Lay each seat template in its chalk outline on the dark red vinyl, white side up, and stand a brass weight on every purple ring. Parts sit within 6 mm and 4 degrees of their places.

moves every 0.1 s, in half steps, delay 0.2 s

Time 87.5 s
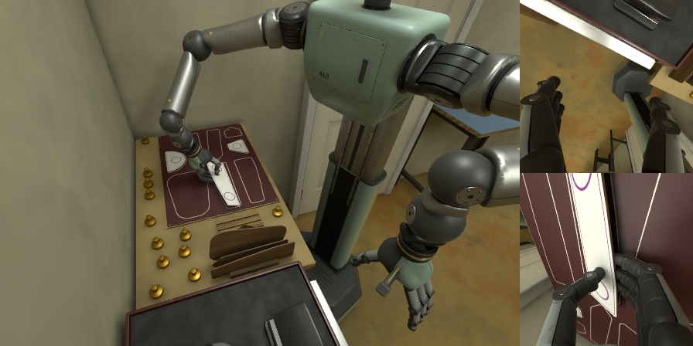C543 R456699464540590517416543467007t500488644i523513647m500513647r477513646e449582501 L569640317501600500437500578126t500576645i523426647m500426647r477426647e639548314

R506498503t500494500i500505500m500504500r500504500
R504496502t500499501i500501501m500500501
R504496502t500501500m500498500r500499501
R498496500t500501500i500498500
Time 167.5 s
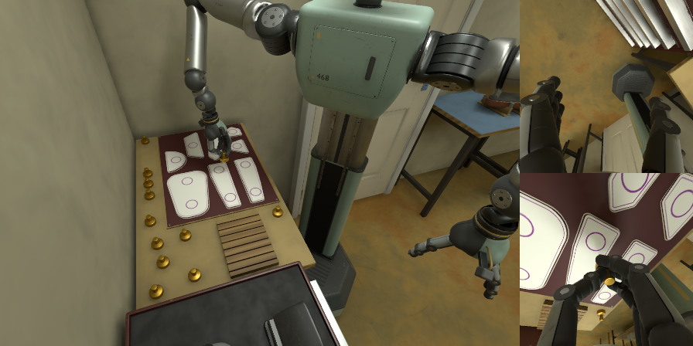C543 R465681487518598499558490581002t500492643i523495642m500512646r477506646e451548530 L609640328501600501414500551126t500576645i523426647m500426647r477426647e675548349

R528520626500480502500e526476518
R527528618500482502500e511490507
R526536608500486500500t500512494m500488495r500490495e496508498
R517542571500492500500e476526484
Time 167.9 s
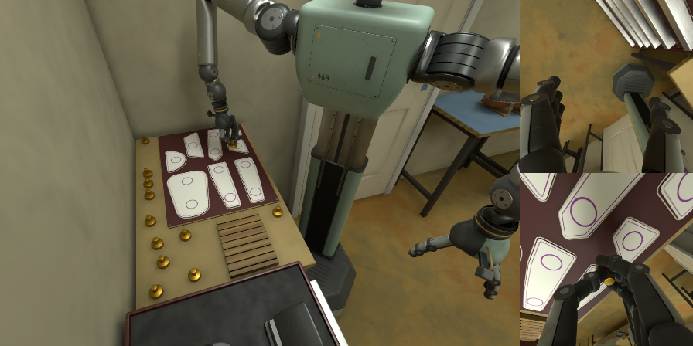C543 R471686514518598502546490588002t500492643i523495642m500512646r477506646e456542533 L609640328501600501414500551126t500576645i523426647m500426647r477426647e675548349

R507542533e465536473
R503526510e476524480
hold
hold
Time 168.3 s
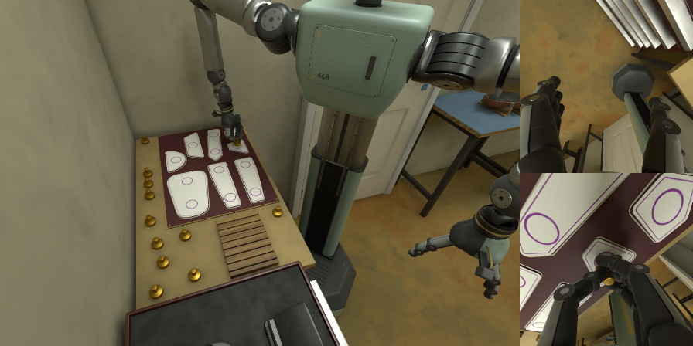C543 R473694524518598502542490590002t500492643i523495642m500512646r477506646e451548529 L609640328501600501414500551126t500576645i523426647m500426647r477426647e675548349

hold
hold
hold
R502498498
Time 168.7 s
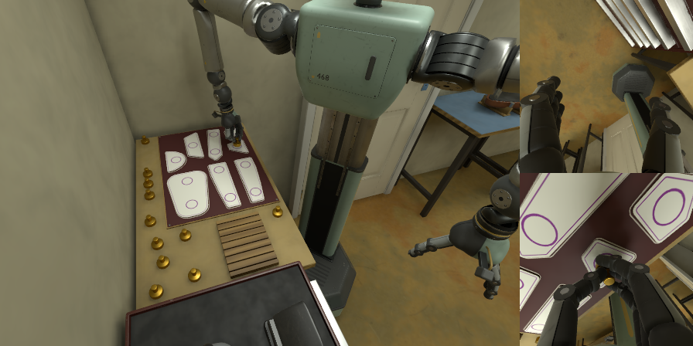C543 R474694524518598502542490590002t500492643i523495642m500512646r477506646e451548529 L609640328501600501414500551126t500576645i523426647m500426647r477426647e675548349

R502500498
hold
hold
hold
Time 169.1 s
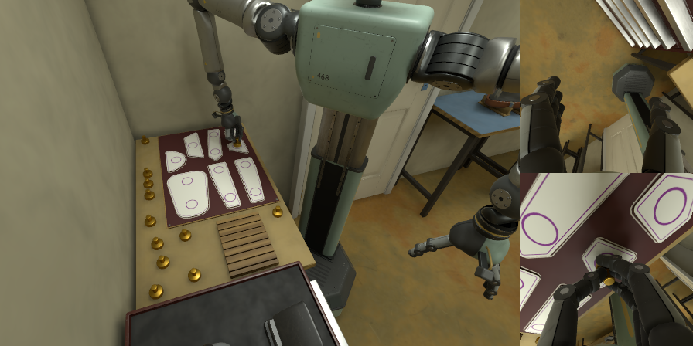C543 R474694523518598502542490590002t500492643i523495642m500512646r477506646e451548529 L609640328501600501414500551126t500576645i523426647m500426647r477426647e675548349

R500502502t500506498m500494498r500495498
R498506502t500499500m500499500r500499500e491508491
R498508502i500501500m500501500r500501500e484508483
R500506502
Rt500500499i500502500m500501499r500501499
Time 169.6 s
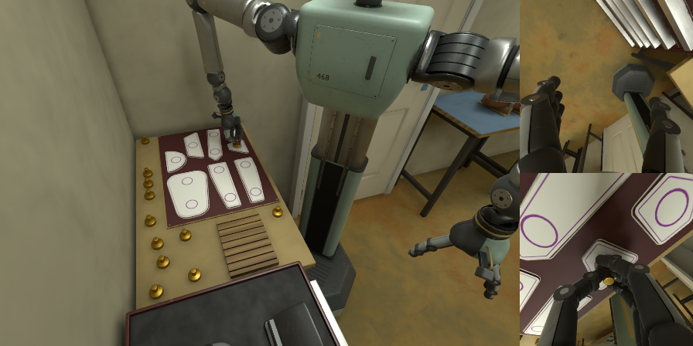C543 R473696524518598502543490590006t500490644i523495642m500513647r477507647e449550527 L609640328501600501414500551126t500576645i523426647m500426647r477426647e675548349

Ri500502500m500501499e495502494
Rt500496500i500506501m500505500r500505500
R502496502t500490500i500516503m500510500r500512500e495494494
R500472500t500484500i500519503m500513500r500517500e506470501
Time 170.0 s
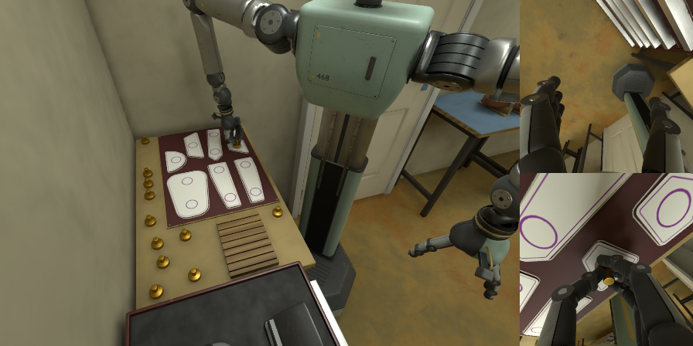C543 R473696524518598502542490590009t500489644i523497642m500516646r477509646e448550526 L609640328501600501414500551126t500576645i523426647m500426647r477426647e675548349

R499446494t500488501i500519503m500508500e521446512
R490444459500506500500t500494501i500513502m500502501r500506501e526446516
R478456418500510500500r500500501
R470472394500516500500m500497500
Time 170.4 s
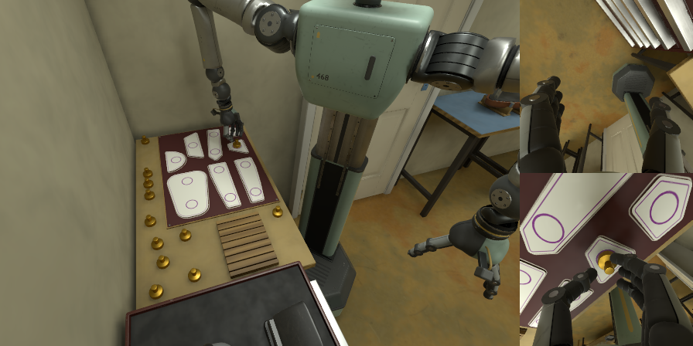C543 R472688520518598502544490589033t500476645i523518646m500526646r477524646e451541528 L609640328501600501414500551126t500576645i523426647m500426647r477426647e675548349

R465482385500520498500i500502500m500497500
R463490383498524498500
R463492383498524498500
R465494385500524500500
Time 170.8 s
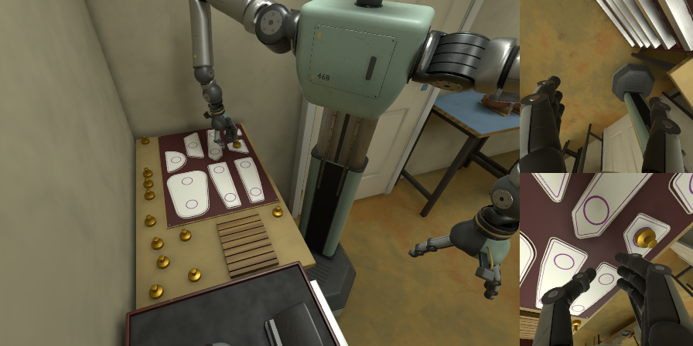C543 R464683495518598499557490582030t500475645i523522646m500523647r477523647e450543527 L609640328501600501414500551126t500576645i523426647m500426647r477426647e675548349

R467496383500526500500
R467496383498526500500
R465496383498526498500
R465498385498526498500
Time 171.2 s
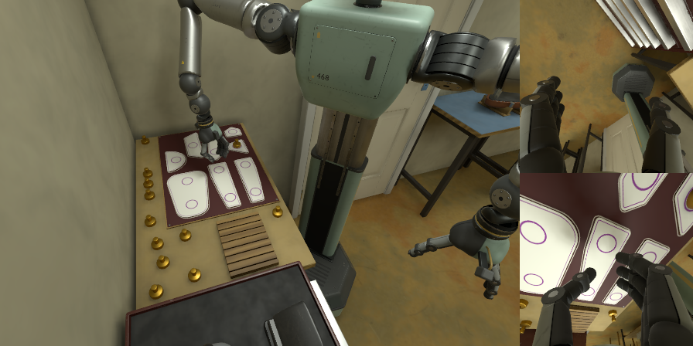C543 R456682469517598495571491570030t500475645i523522646m500523647r477523647e443554521 L609640328501600501414500551126t500576645i523426647m500426647r477426647e675548349

R465498383498526500500
R467500383500526500500
R467500383500526500500
R467500383498524500500e477554426
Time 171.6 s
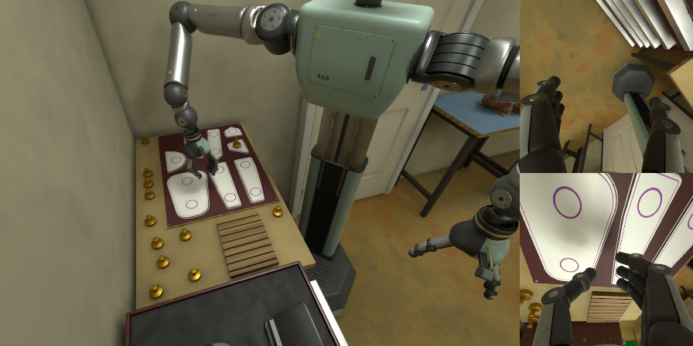C543 R448682443517598491584491554030t500476645i523522646m500523647r477523647e437567509 L609640328501600501414500551126t500576645i523426647m500426647r477426647e675548349

R465502385498524500500e480548420
R465504383498526500500e484546413
R467504383498526500500e487540407
R467504383498524500500e493538402
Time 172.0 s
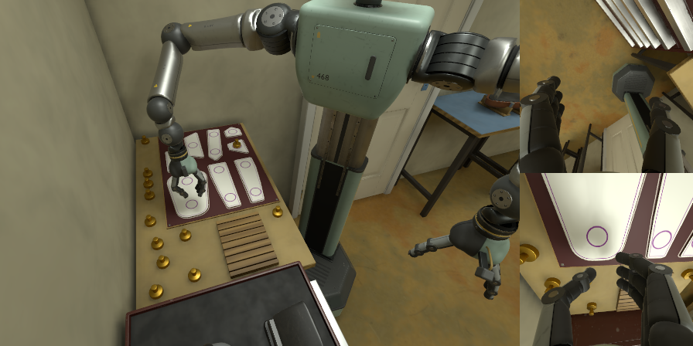C543 R440683417515598487592491537030t500476645i523522646m500523647r477523647e432578492 L609640328501600501414500551126t500576645i523426647m500426647r477426647e675548349

R465506383498524500500
R465510383498524500500
R467512385498524502500
R469518390498520502500
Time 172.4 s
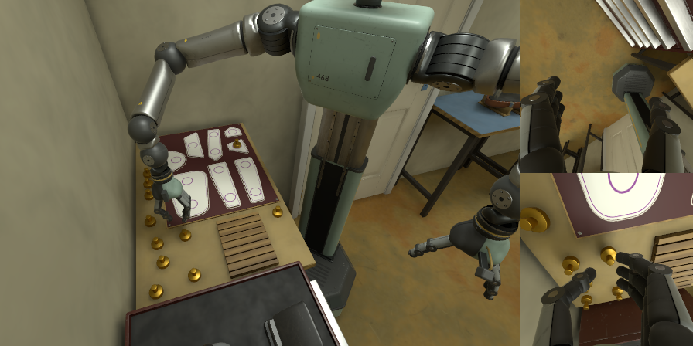C543 R432685391513598483598490520030t500475645i523522646m500523647r477523647e432586470 L609640328501600501414500551126t500576645i523426647m500426647r477426647e675548349

R470524400498516502500
R480532436
R491534471
R496522496
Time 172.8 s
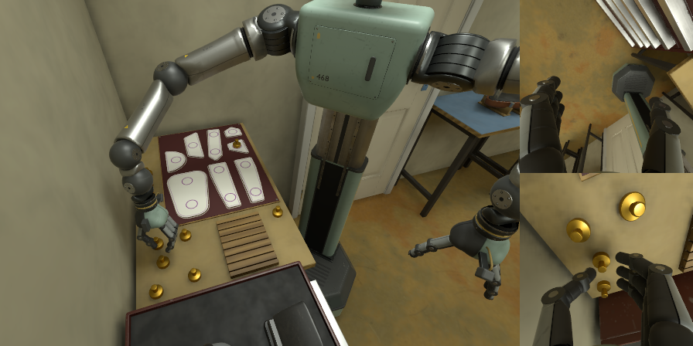C543 R427691370511598482599491508030t500475645i523522646m500523647r477523647e437591449 L609640327501600501414500551126t500576645i523426647m500426647r477426647e676548349

R498506504
hold
hold
R500514502500502500500t500502500i500499500m500498500r500498500
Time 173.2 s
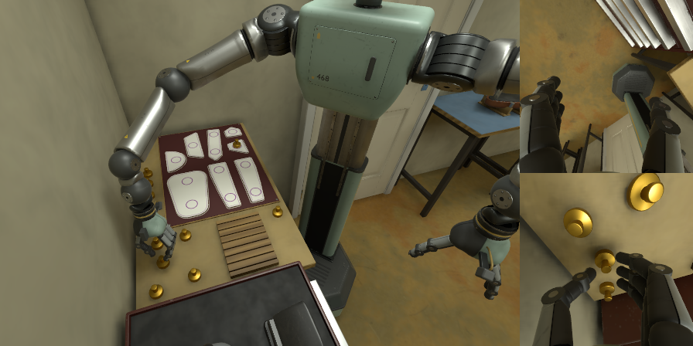C543 R426694369510598481599491508030t500475645i523522646m500523647r477523647e438593447 L609640328501600501414500551126t500576645i523426647m500426647r477426647e676548349

R500528502t500505500i500496500m500494500r500495500
R500526502r500495500
R500516504t500505500i500496500m500494500r500495500
R500508504t500505500i500496500m500494500r500495500
